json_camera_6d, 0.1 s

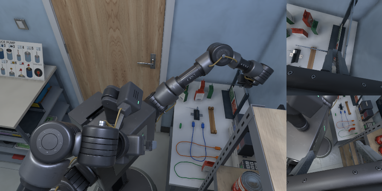R -28 141 587, 28 21 94, 96 -3 -28, 110. L 609 -67 1246, 8 23 97, 99 12 -10, 10. Base. Camera 1160, 0 -67 -74
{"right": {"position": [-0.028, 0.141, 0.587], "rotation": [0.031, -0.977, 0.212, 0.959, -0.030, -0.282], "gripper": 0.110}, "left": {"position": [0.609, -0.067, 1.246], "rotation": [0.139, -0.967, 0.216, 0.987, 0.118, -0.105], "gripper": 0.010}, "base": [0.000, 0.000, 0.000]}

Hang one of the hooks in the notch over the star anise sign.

{"right": {"position": [-0.027, 0.141, 0.587], "rotation": [0.031, -0.977, 0.212, 0.959, -0.030, -0.281], "gripper": 0.110}, "left": {"position": [0.636, -0.076, 1.246], "rotation": [0.137, -0.968, 0.210, 0.987, 0.116, -0.108], "gripper": 0.007}, "base": [0.000, 0.000, 0.000]}
